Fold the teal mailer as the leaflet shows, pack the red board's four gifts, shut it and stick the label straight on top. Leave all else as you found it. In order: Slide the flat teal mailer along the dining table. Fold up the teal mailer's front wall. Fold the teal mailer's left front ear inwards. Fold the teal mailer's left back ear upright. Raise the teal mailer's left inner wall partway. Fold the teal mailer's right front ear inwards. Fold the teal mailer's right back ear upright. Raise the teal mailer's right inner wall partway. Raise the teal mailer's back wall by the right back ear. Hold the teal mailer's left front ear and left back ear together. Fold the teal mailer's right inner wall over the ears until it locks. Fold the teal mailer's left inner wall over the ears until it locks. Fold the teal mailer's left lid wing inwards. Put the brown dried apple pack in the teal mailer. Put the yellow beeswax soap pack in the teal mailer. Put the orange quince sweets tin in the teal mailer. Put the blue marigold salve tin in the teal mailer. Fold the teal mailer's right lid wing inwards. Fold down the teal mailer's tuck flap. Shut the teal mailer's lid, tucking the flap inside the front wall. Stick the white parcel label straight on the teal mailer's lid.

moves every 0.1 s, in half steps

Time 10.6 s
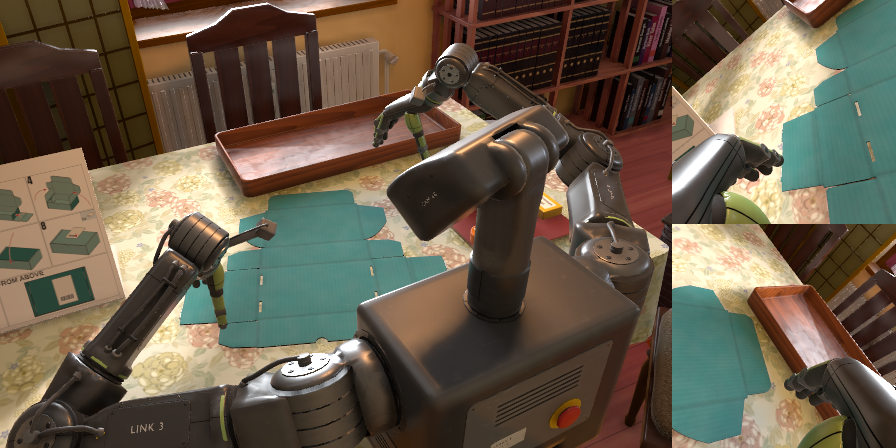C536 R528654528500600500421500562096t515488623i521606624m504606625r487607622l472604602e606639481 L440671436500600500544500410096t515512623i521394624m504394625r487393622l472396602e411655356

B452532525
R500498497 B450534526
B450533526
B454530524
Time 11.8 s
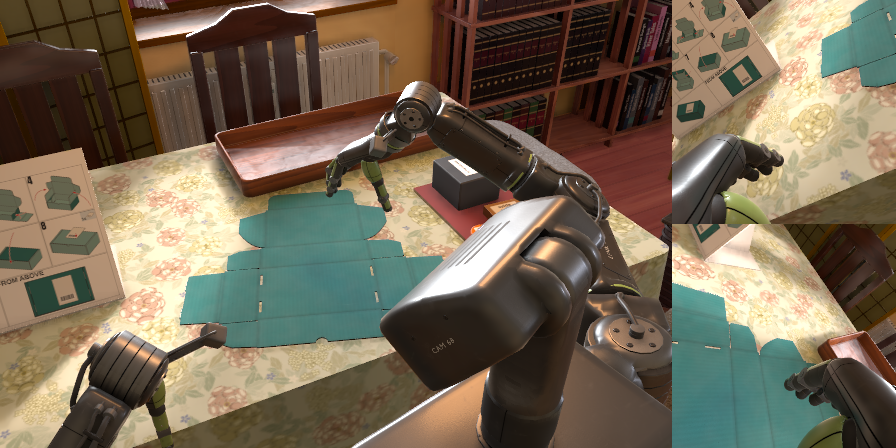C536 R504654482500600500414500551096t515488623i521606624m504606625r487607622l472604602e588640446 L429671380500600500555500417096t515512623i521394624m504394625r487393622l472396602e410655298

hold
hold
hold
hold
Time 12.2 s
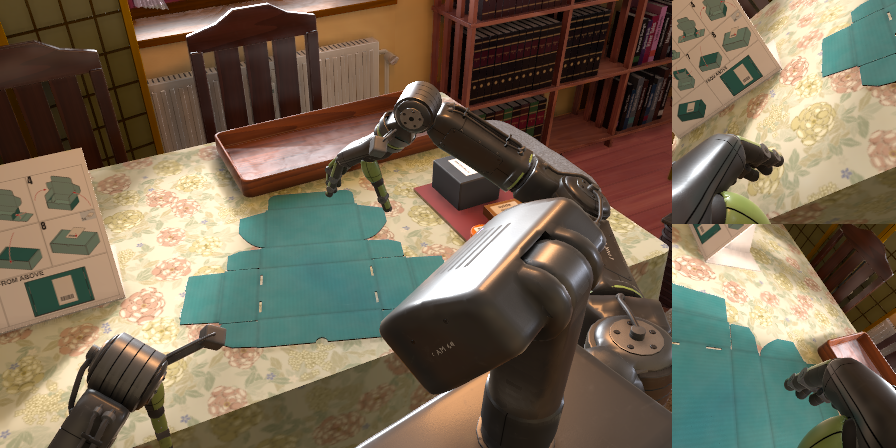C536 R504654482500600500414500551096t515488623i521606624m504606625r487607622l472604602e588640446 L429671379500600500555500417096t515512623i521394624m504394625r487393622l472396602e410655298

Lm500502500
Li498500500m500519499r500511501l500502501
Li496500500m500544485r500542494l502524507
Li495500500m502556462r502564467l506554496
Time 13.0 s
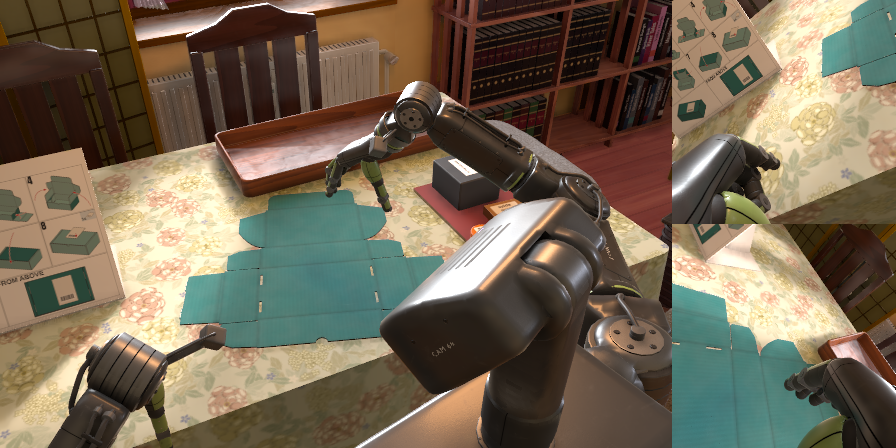C536 R504654482500600500414500551096t515488623i521606624m504606625r487607622l472604602e588640446 L429671379500600500555500417072t515512623i516395624m506456579r490460568l478461565e410655298

Lm500500495r500500498l501500497
Rm500498500 Lr500500498l501500498
Ri498500500m500481499r500489501l500498501 Ll500500498
Ri496500500m500456485r500458494l502476507
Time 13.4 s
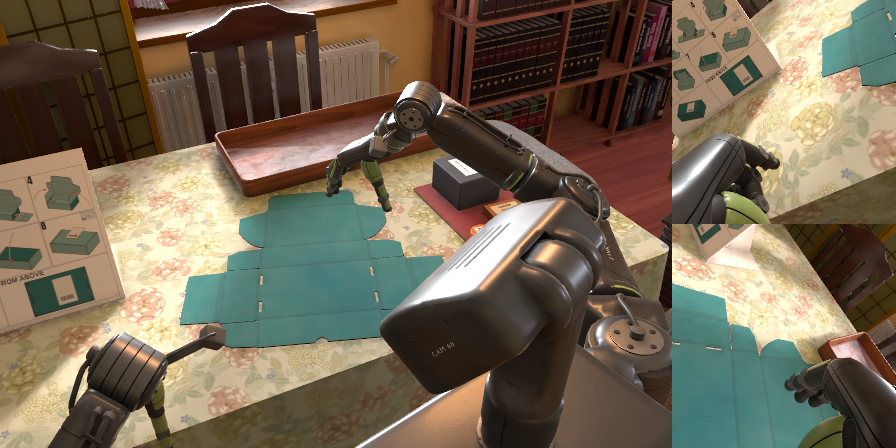C536 R504654482500600500414500551096t515488623i520606624m504595625r487600622l472603603e588640446 L429671379500600500555500417072t515512623i516395624m506456574r490460566l479461562e410655298

Ri495500500m502444462r502436467l506446496 Ll500500498
Rm502457456r503448447l507438468
Ri498500500m502481468r502475453l504461454
Rm501495486l501488464 Ll500500499
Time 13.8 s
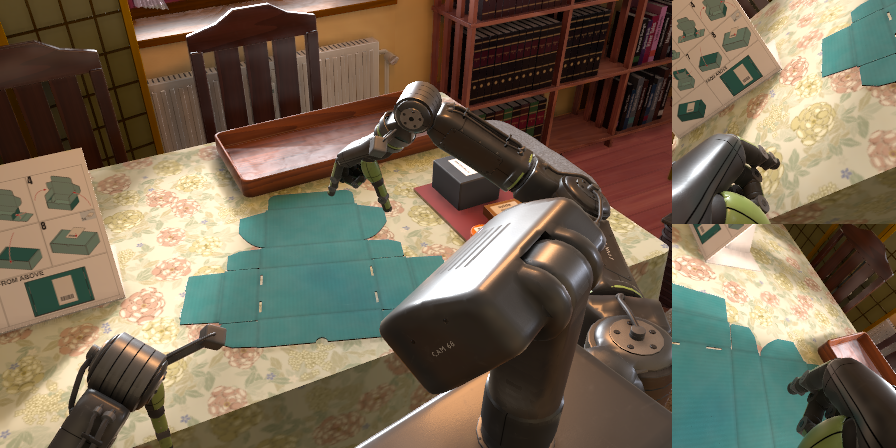C536 R504654482500600500414500551071t515488623i516604624m506544580r490540571l478538570e588640446 L429671379500600500555500417072t515512623i516395624m506456574r490460566l479461560e410655298

Rm500499493r500500493l501500485
Rt500501500i500499500m500500495r500500497l501500494 Lt500499500i500501500
R502502499t500511501i499490501l501500496 L513498512500504500500t500488501i500511501
R500506497t500512503i500488503m500500497r500501498 L530498535501510502500
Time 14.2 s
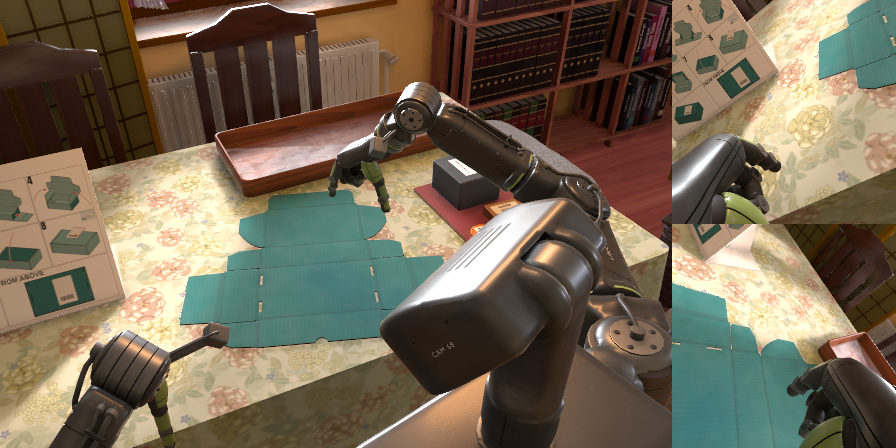C536 R504654482500600500414500551063t515494624i515599625m506544574r490540566l479539560e588640446 L430671381500600500554500416062t515506624i516401625m506456574r490460566l478461560e410656299

R502512499t500508501i500493501m500500499r500501500 L542498551503516500500t500487500i499515496
R502512499t500513502i500487502m500500499r500501499l500500499 L546498555503518500500t500489494i499514488
R503510497t501524500i501475500m500500497r500500497l500500497 L545498554503516500500t500487486i500515483
R502510496t500502500i500497500m500500501r500499500l500500499 L545498551503516500500t501488484i501508489
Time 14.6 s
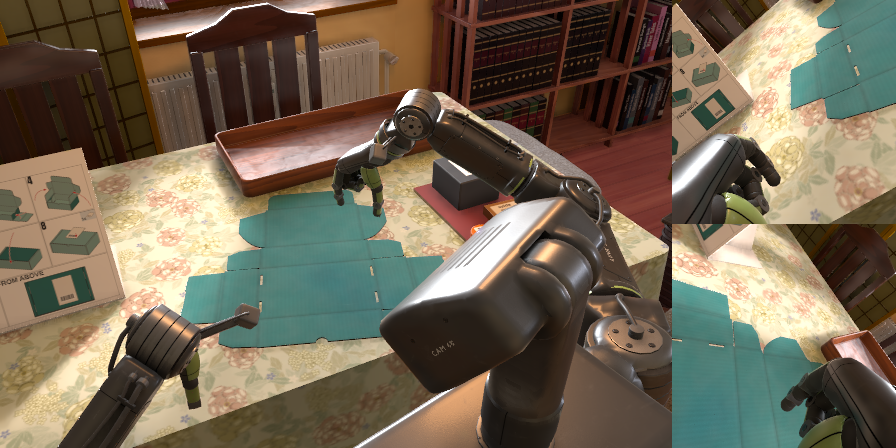C536 R504657482500600500414500551033t516513626i516579627m506544572r490540564l479539558e589641446 L440671394500600502543502410036t515489616i515421611m506456574r490460566l478461560e411659314

R500512497t500509499i500492499m500500499r500500498l500500499 L546498553504516502500t500495491i501503494
R500512497t499484498i499518498m500500502r500500502l500500502 L545498554504516502500t500498497i500499500
R500512497 L543498552503516500500t499496499i500504499m500500499r500499499l501499499
R500512497i500513499 L543498552503516500500t500499499i500499500m501500500r500499500l501500500
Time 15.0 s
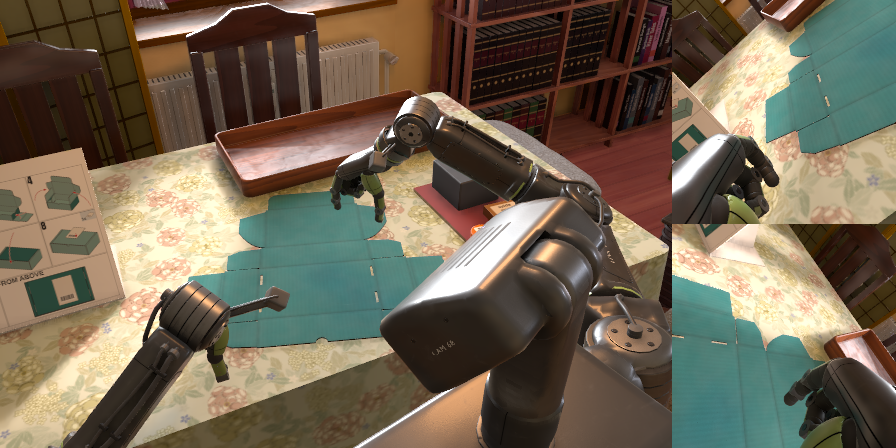C536 R504660481500600500414500551052t515501625i515593625m506544574r490540566l478539559e589643446 L449671406500600504531503405029t515484609i516423609m506456574r490460565l479461559e414661328

R500512497m500500501 L543498552504516502500t500495500i501506498m500500498r500500499l500500499
R502510496 L545498551503516500500t501488495i502511495m500500497r500500497l500500497
R502510496 L543498552503516500500t500497498i500503498m499500500r500501500l500500499
R500510497 L543498552503516500500t500504499i499495501m500500502r500500502l500500501
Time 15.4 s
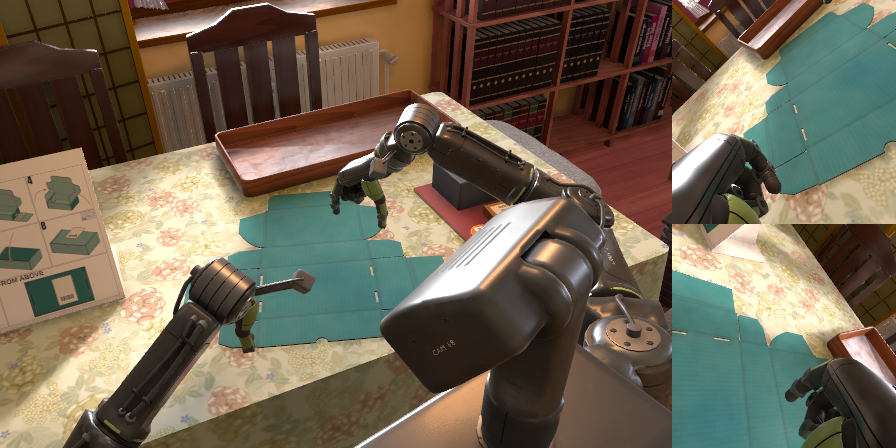C536 R504663481500600500414500551056t515498624i515595625m506544574r490540566l478539560e590644446 L459671418499600505519505402019t516477606i517430606m506456573r490460564l479461558e418661340

R497512497 L543498552503516500500t500508501r500500502
R499512496 L543498552504516502500
R499512496 L543498552504516502500
R500510497500502500500 L545498551503516500500
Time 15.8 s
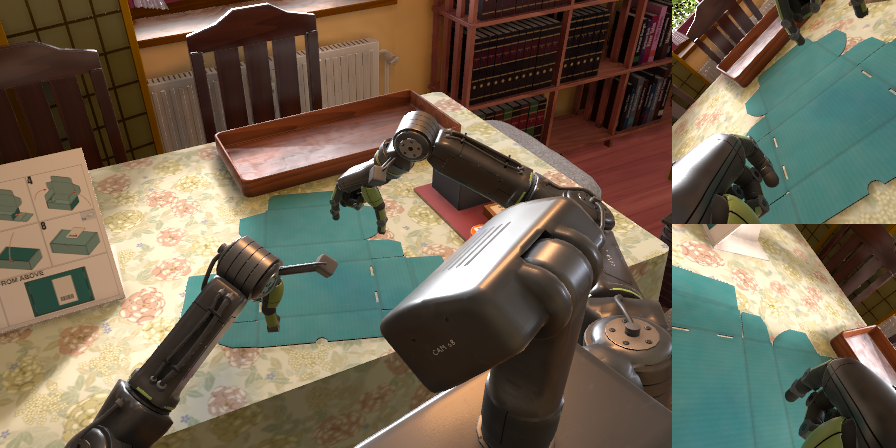C536 R504666481500600500414500551056t515498624i515595625m506544574r490540566l478539560e591646445 L468671430499600507507507400029t516484607i516423608m506456574r490460566l478461559e425661351

R500510497 L543498552503516500500
R499510496 L542498551503516500500
R499508496 L532498536503512500500
hold
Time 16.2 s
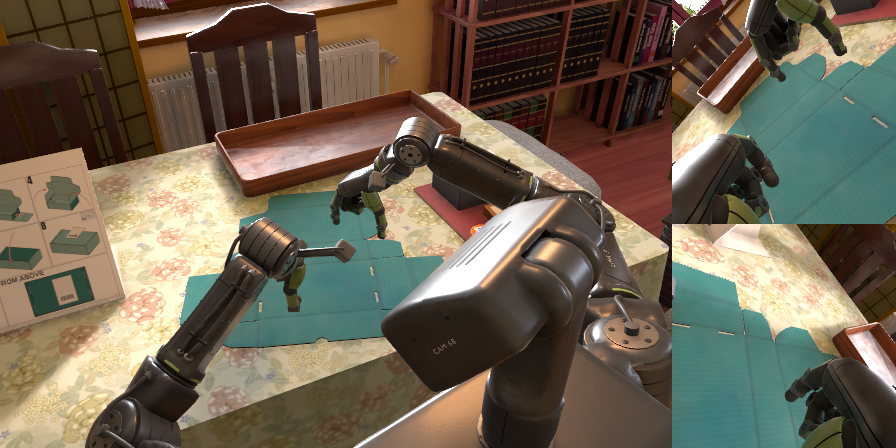C536 R504669481500600500415500552056t515498624i515595625m506544574r490540566l478539560e591647445 L476671440500600508497508400029t516484607i516423608m506456574r490460566l478461559e431660360

L500496500
L497498497502500499500e493494495
Le493494495
L500498497
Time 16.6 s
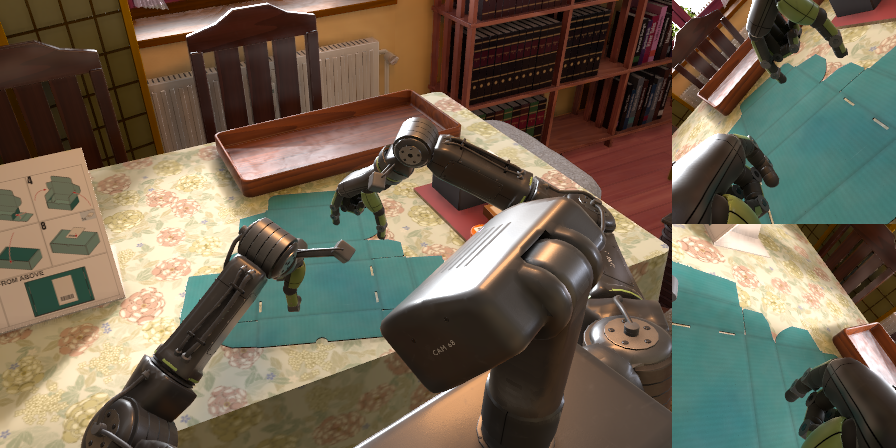C536 R504669481500600500415500552056t515498624i515595625m506544574r490540566l478539560e591647445 L476671440500600508497508400029t516484607i516423608m506456574r490460566l478461559e431659359

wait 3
R497496497 L499496496
hold
L499496496
hold
hold
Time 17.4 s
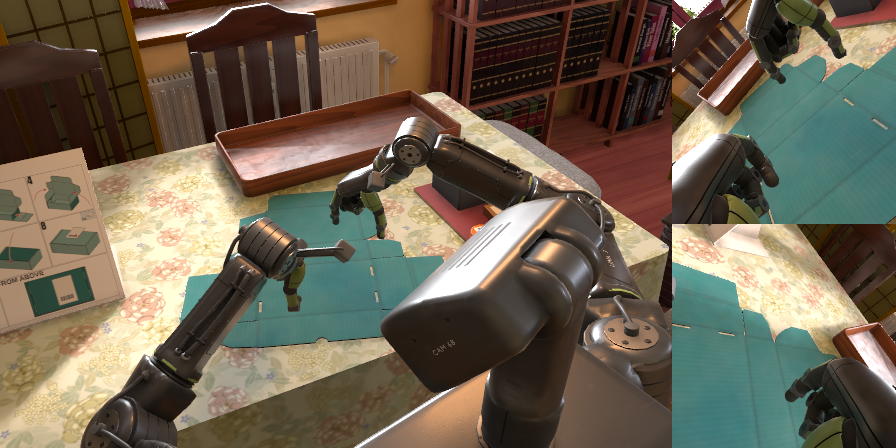C536 R504668481500600500415500552056t515498624i515595625m506544574r490540566l478539560e591647445 L476671439500600508497508400029t516484607i516423608m506456574r490460566l478461559e431659359

R477530504488504505500 L514510480507496502500
R454562514475508511500 L527522461514490504500
R445576516472510514500 L530530455515488502500
R452574515475510514500 L530528455515490502500
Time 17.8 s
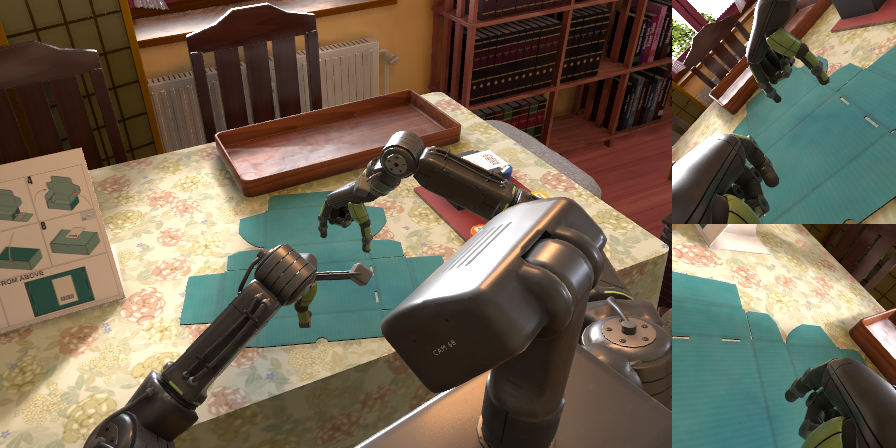C536 R497677482494599488417502555056t515498624i515595625m506544574r490540566l478539560e584653445 L480674434498599515501515401029t516484607i516423608m506456574r490460566l478461559e430664356

R465578509482506510500e476534494 L531528454514490504500
R478578506491502505500 L531528454514488504500
R490566501 L530528455514488504500
R498546494 L531528457514490504500
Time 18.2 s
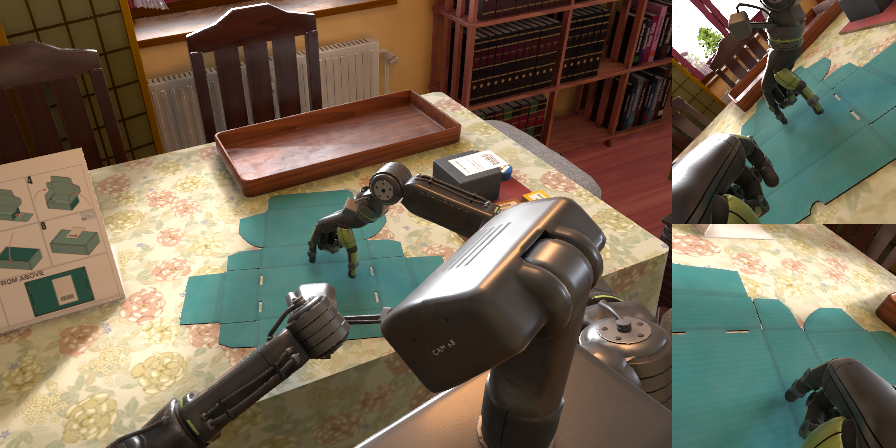C536 R490696484488596477418503558056t515498624i515595625m506544574r490540566l478539560e580660444 L487681424493596527510527404029t516484607i516423608m506456574r490460566l478461559e431671353

R502526472500492500500 L531528457513490502500
R503524449497482497500i500501500 L528532459513490502500
R503524434498476494500 L523538466513490502500
R503524428499476496500t504498501 L520544472510492502500
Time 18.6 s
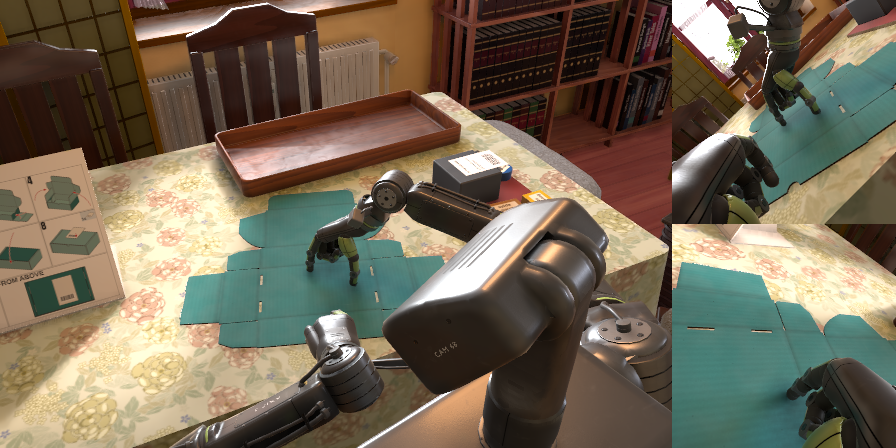C536 R490696477489597477413502549056t510500624i514598625m506544574r490540566l478539560e583662444 L493689416489593536516537409029t516484607i516423608m506456574r490460566l478461559e435679352

R503524425497476497500t506498501i501496501 L513548481
R505524427497478497500t507499501 L505548490
R505524427497478497500t508500501i502493502 L500542497e495512483
R505522429496478498500t504504501i501491502 L500532500
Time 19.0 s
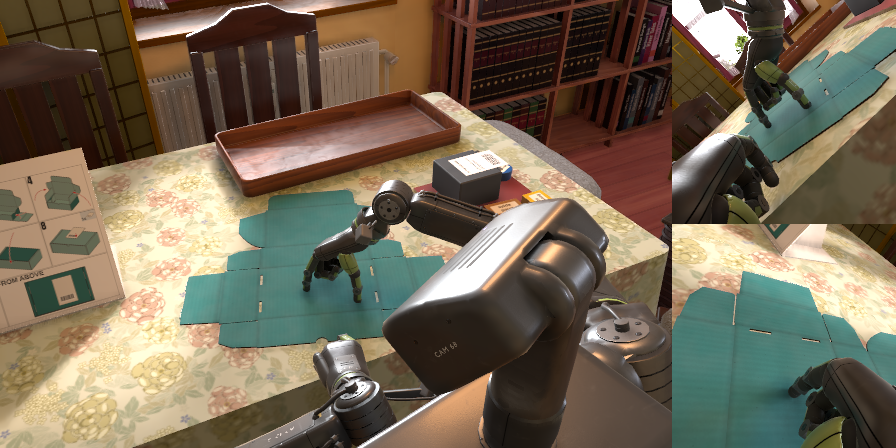C536 R490696465493597476407502536061t512497624i514601624m506544574r490540566l478539560e586663443 L495698414488592537518539410029t516484607i516423608m506456574r490460566l478461559e436685348

R505522451496484498500t503510502i502486503m500500498r500500498l501500498 L500518500
Rt502518502i502479503m500500497r500500497 L499506498
Rt503523501i502475502m500500497l501500497
Rt503524500i502474501m500500497r500500497
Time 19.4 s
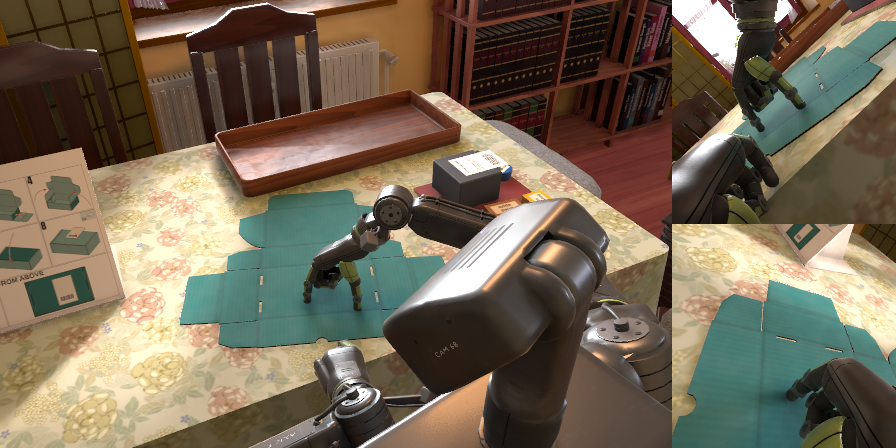C536 R490696458494597475404501528053t513501625i515594626m506544572r490540564l479539558e586664443 L495701414488592537518539410029t516484607i516423608m506456574r490460566l478461559e436685347

Rt503522500i502476500m500500497r500500497l501500497
Rt502514500i501485500m500500497
Rt501504500i500494500m500500497r500500497l500501498 L497500503
Rt500498500i499501500m500500497l500500498 L497500505
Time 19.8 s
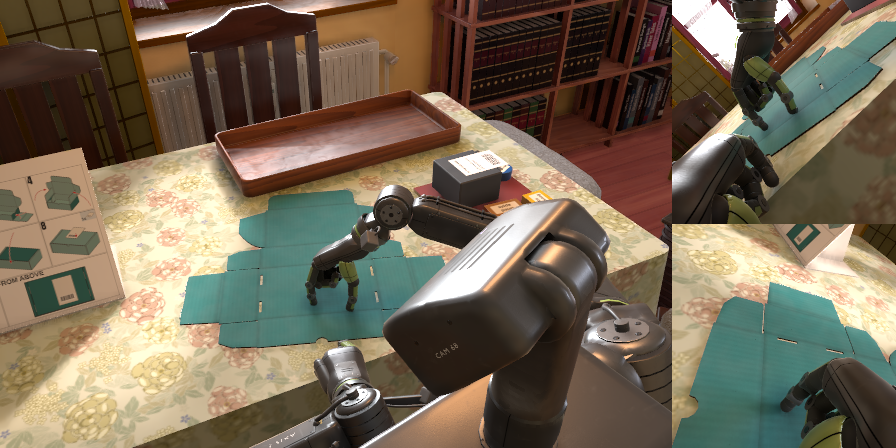C536 R490695458494597475404501528036t515512626i516583627m506544569r490540561l479539555e586664443 L495701413488592537518539410029t516484607i516423608m506456574r490460566l478461559e436685347

Rt500494500i499504500m500500497r500501497l500500498
Rt500492500i500506500m500500497l500501498
R506528495t500490500i500508500m500501499r500502499l500501499
Ri500509499m500500502r500501501l500501501
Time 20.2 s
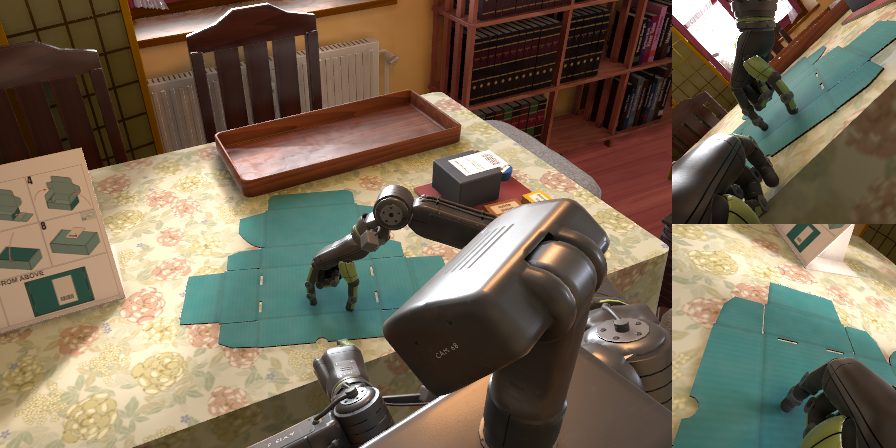C536 R490695458494597475404501528036t515512625i516583627m506544565r490541558l479541552e587664442 L495701414488592537518539410029t516484607i516423608m506456574r490460566l478461559e436685347

R506504495t500489499i500510499m500500504r500500503l500500503 L499476498
R506462495i499510499m500499504r500500504l500499503 L499434498
R505428503502502496500t499492499i499509499m500500506r500499503l500499503 L491412514e499458538
R513416518505506493500m500500506 L475418535497500500500e492450534
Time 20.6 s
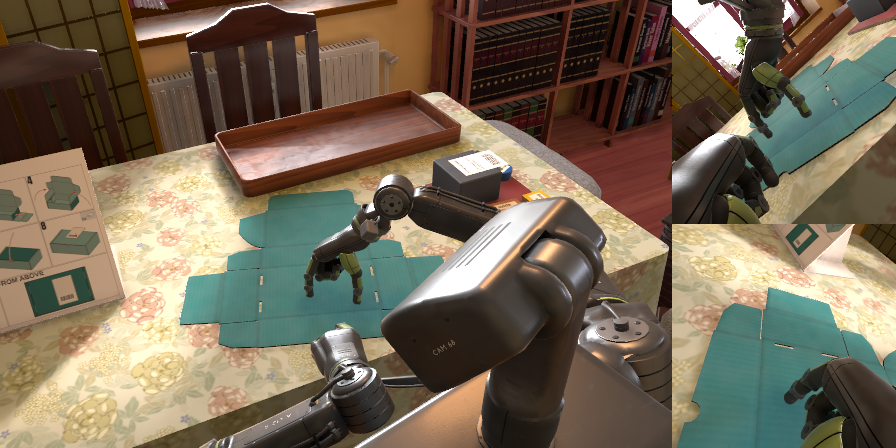C536 R491691458495596474404503528051t515502625i515592626m506543569r490541561l478540555e586660444 L495692415488592537518539410029t516484607i516423608m506456574r490460566l478461559e436680352

R531440529506510492500t500497500i500502500r500500502l500500502 L454446554496498498500e481458512
R551470537506510492500r500500502 L435478565495500497500e470472487
R567492540505510493500l500500502 L420500570495500497500e466480474
R571500539505510493500r500500502 L418506570497498497500
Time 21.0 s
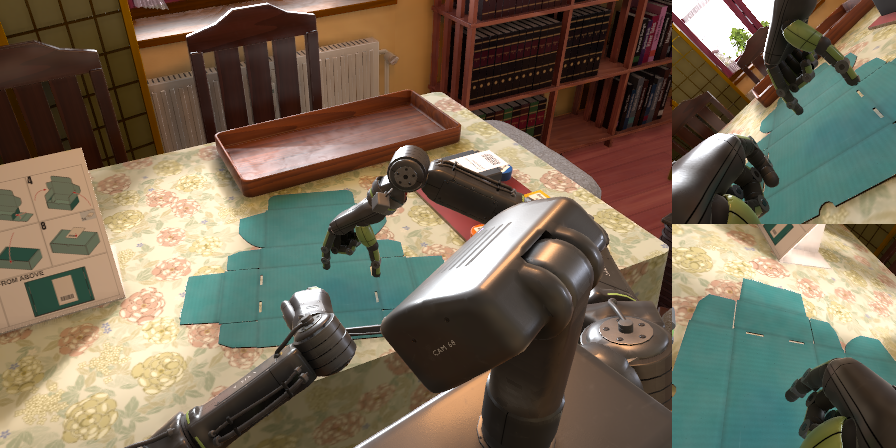C536 R502681466500598479407507536056t515498625i515595625m506544574r490541564l478540558e592655444 L481684429490594533519534408029t516484607i516423608m506456574r490460566l478461559e430673351

R571500536506510492500r500500502 L418506570497498497500
R571500536506510492500l501500501e546486492 L416508571497498497500
R570502537506510492500l501499501e545486490 L418508570497498497500
R570502537508512493500e543488489 L416506568497500497500
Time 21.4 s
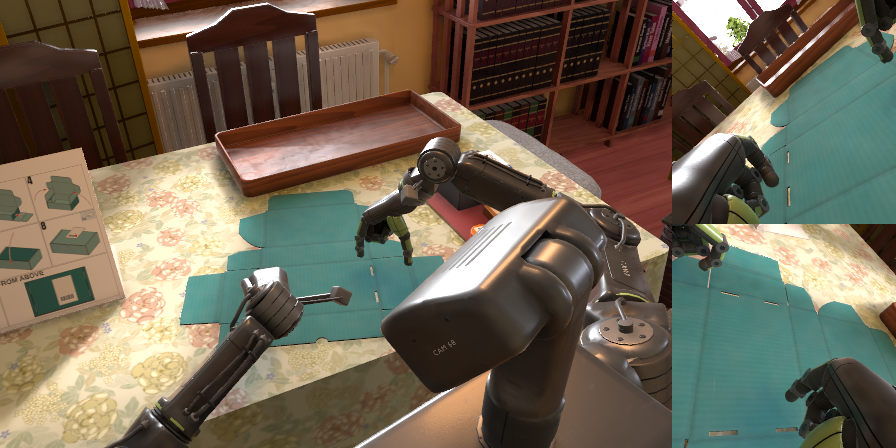C536 R517682475503598483411511543056t515498625i515595625m506544574r490541566l479539559e602653442 L464685445491595530521531407029t516484607i516423608m506456574r490460566l478461559e427670350

R570502537506512492500 L415508570496500498500
R570500537506510492500 L415508570497498500500
R570500537506510492500 L418508570499498498500
R570502537506510492500 L418508570497498497500e518472535
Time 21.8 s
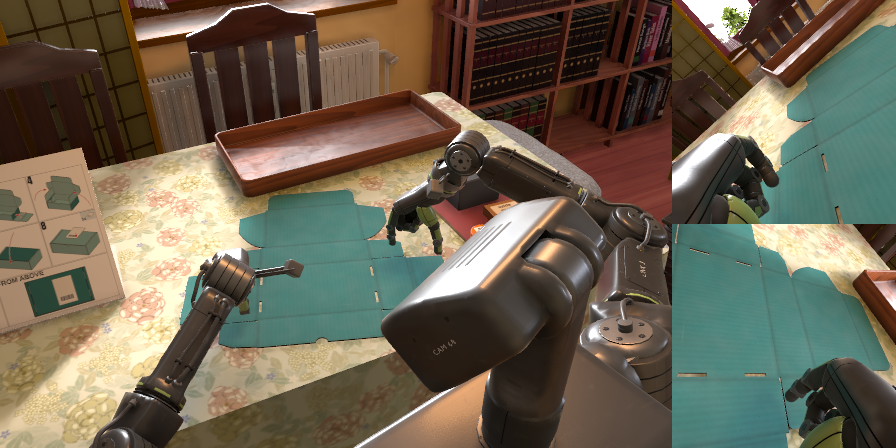C536 R533682484508599487415514551056t515498625i515595625m506544574r490541566l479539560e611651439 L445687460493596527522528406029t516484607i516423608m506456574r490460566l478461559e429666354

R567502537506510492500 L421508567496498498500e524466543
R563502535506510492500 L424506564497500500500
R553500528506508495500 L436508554497500500500
R529498515503504497500 L464504529
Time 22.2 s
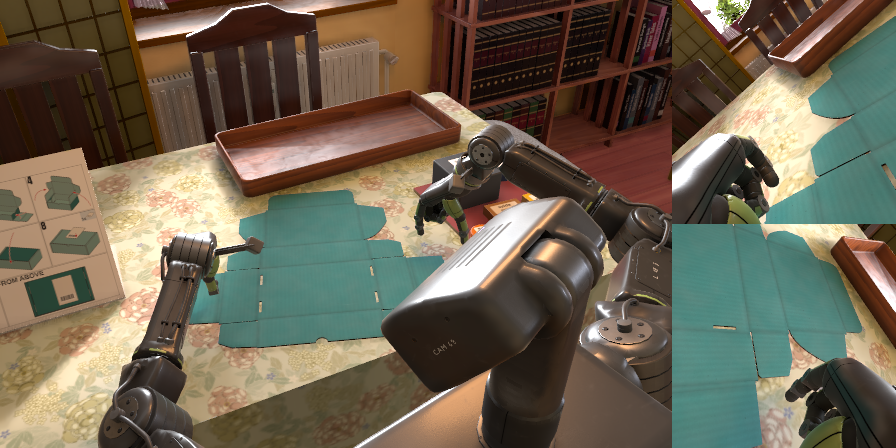C536 R546683491512599490419516557056t515498625i515595625m506544574r490541566l479539560e617650436 L431688473495597524523524406029t516484607i516423608m506456574r490460566l478461559e436658364

R508498503502502499500 L490500506
hold
hold
hold
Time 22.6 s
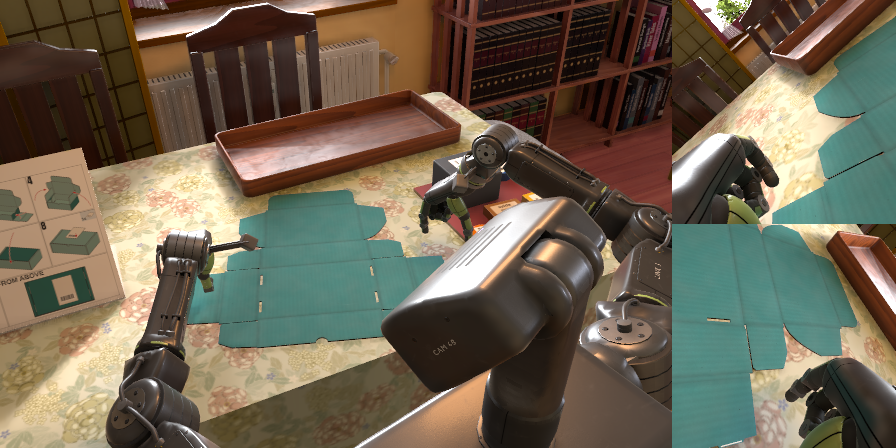C536 R548683493513599491420516558056t515498625i515595625m506544574r490541566l479539560e617650436 L428689475494597523523524406029t516484607i516423608m506456574r490460566l478461559e436658365

hold
L502500496
hold
hold
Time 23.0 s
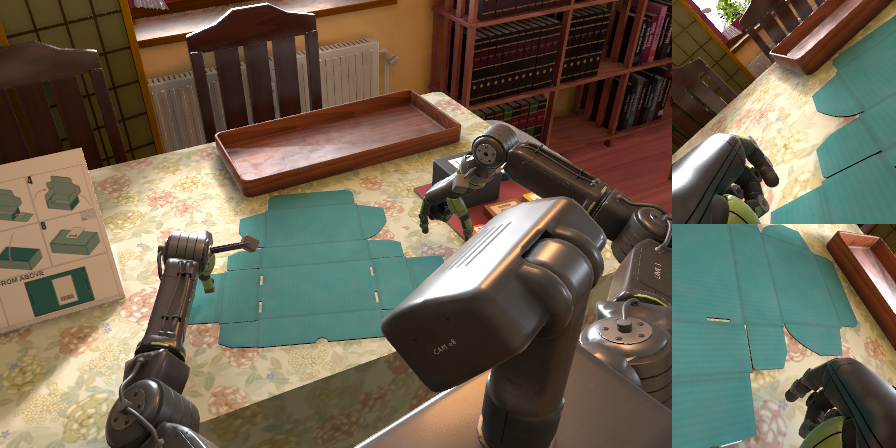C536 R548683493513599491420516558056t515498625i515595625m506544574r490541566l479539560e617650436 L428689475494597523523524406029t516484607i516423608m506456574r490460566l478461559e436658365

L500498497
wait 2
Lt507496502i500495502m500500502r500500501
Lt532480503i500478507m499497521r500501511l501500503
Lt549460494i504453502m497462549r498486540l499499519
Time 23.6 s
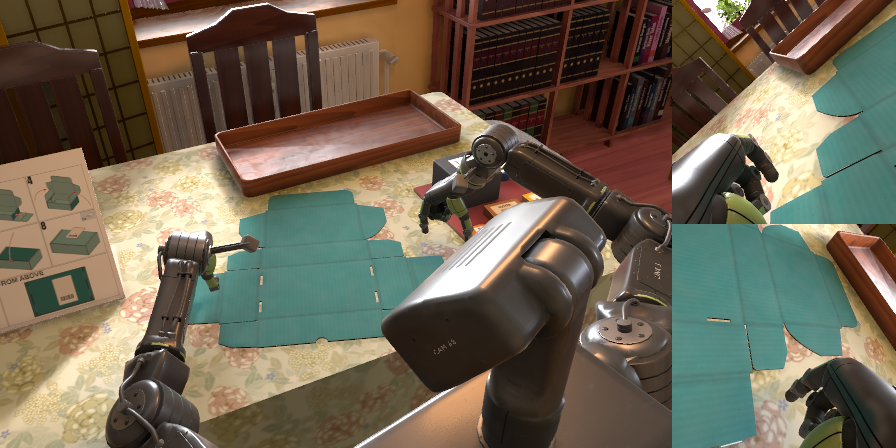C536 R548683493513599491420516558056t515498625i515595625m506544574r490541566l479539560e617650436 L428689475494597523523524406026t535474611i515409613m506456587r490461572l479461561e436658365

Lt546442479i507447492m498408537r492439552l491471543
Lt520436467i508458483m499399509r493404527l480428531
Lt492447469i508481488m501430483r494409492l483422508
Lt488470480i505493494l486447487
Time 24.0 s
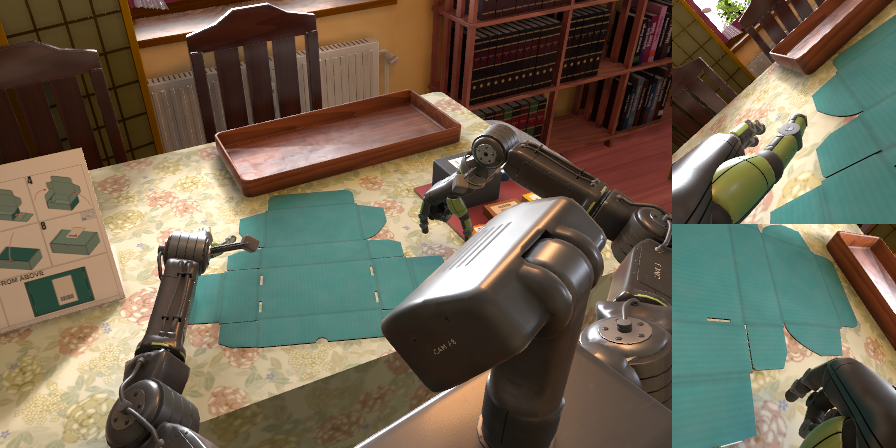C536 R548683493513599491420516558056t515498625i515595625m506544574r490541566l479539560e617650436 L428689475494597523523524406031t566403577i525360600m504354610r482365607l461391596e436658365

Lt491490494i503501501m500498498r500483486l498485492
Lt494503507i502508507m500529516r501511509l499500500
Lt489512516i502521516m500585509r504565521l505531514
Lt481518518i502525518m501603467r507601490l514569499
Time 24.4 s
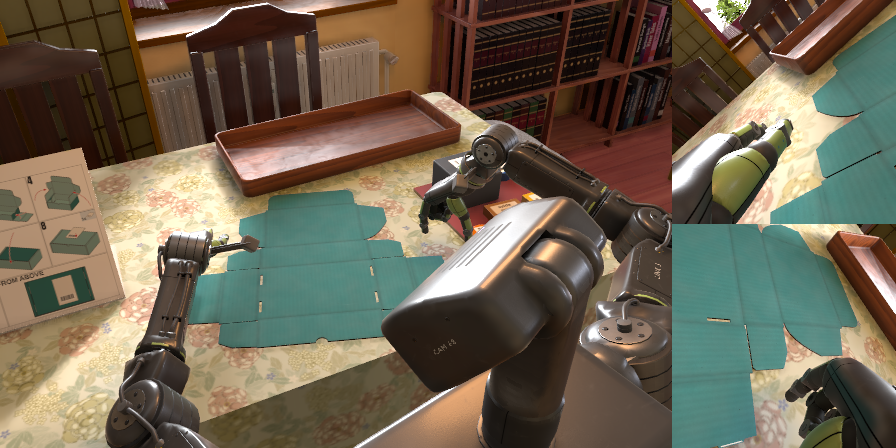C536 R548683493513599491420516558056t515498625i515595625m506544574r490541566l479539560e617650436 L428689475494597523523524406000t554406586i528373611m504410626r485396620l463400601e436658365

Lt477519513i502518512m501574440r507587448l518574467
Lt482510505l510548452
Lt491506502i500507503l505512462
Lm500499494l503500488
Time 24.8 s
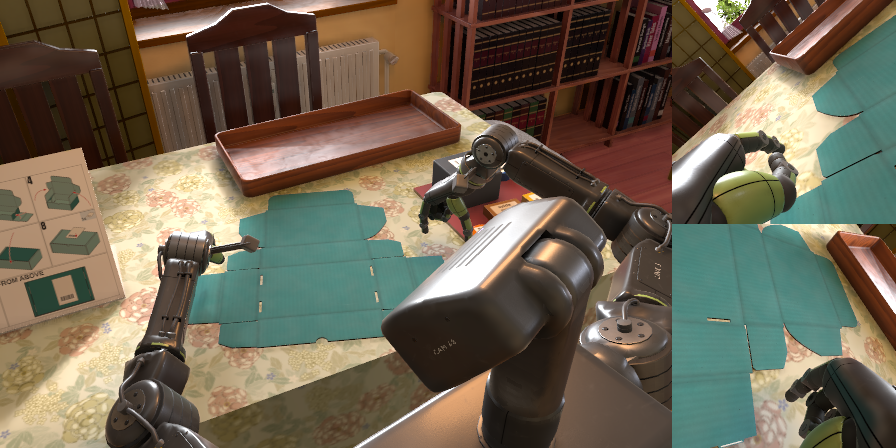C536 R548683493513599491420516558056t515498625i515595625m506544574r490541566l479539560e617650436 L428689475494597523523524406000t533420594i529388620m505460565r490463563l477463557e436658365

Lt500503501r500499495l501499496
R500500497 L500500497t500502500l501500498
R499502496 L499504496
R499506496 L499506496t499501500
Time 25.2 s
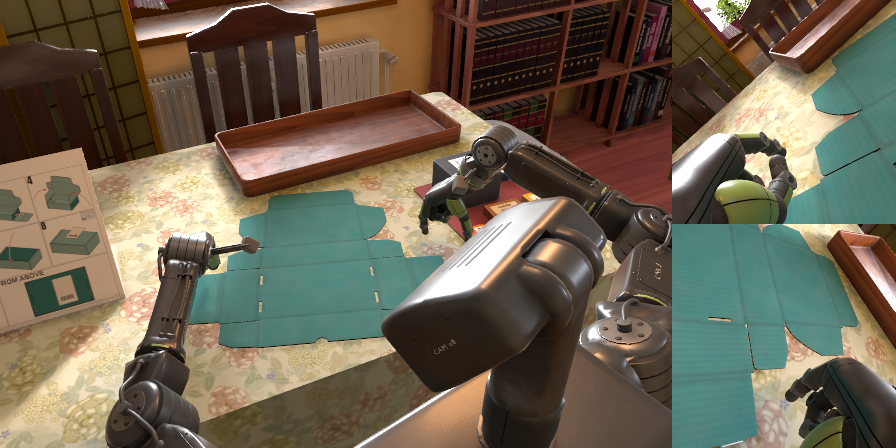C536 R548684492512599491420516558056t515498625i515595625m506544574r490541566l479539560e617650436 L428690475494597523523524406000t533422594i529390621m505460564r490462559l478463555e436659365

R500506497 L499506496t499500500
R500506497 L500506497499500498500
R500506497 L500506497
R500506497 L500504497
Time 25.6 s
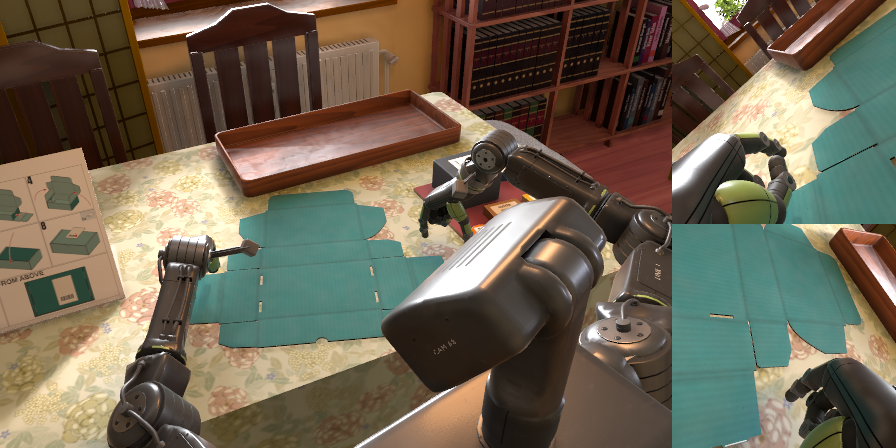C536 R548686492513599491420516558056t515498625i515595625m506544574r490541566l479539560e617650436 L428692475495597523523523405000t533422594i529390621m505460564r490463559l478463554e437659365

R500506497 L499506496498500501500
R500506497 L499506496
R500506497 L500506494499500498500
R500504497 L500506494499500498500
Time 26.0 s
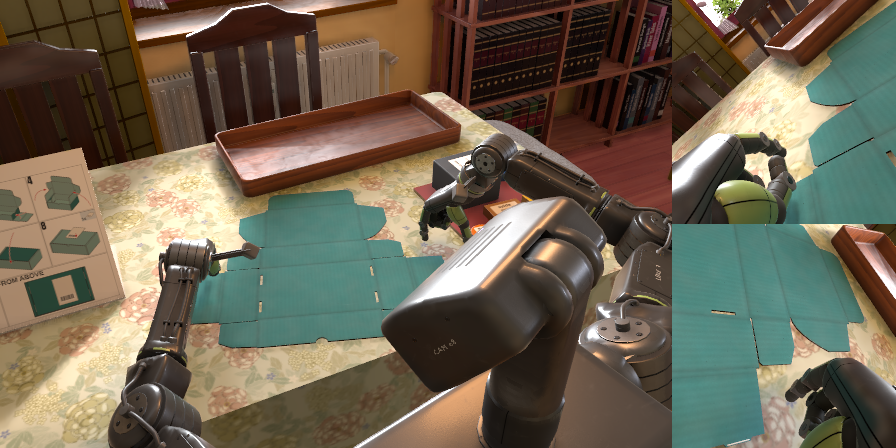C536 R548688492513599491420516558056t515498625i515595625m506544574r490541566l479539560e618651435 L428694474495598521523522405000t533422594i529390621m505460564r490463559l478463554e437660365

R500504497 L499506496
R499504498 L500506497
R499506498 L500504497
R500506497 L499504496499500498500
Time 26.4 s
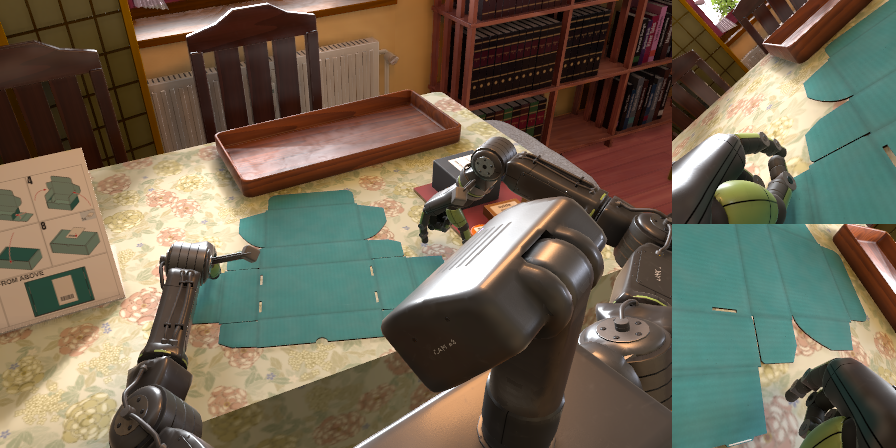C536 R548690492513599491420516558056t515498625i515595625m506544574r490541566l479539560e618651435 L428695474495598521523522405000t533422594i529390621m505460564r490463559l478463554e437661365

R499504496 L499504496497500500500
R499502496 L500502497
R500504497 L500502497
R500504497 L499504496
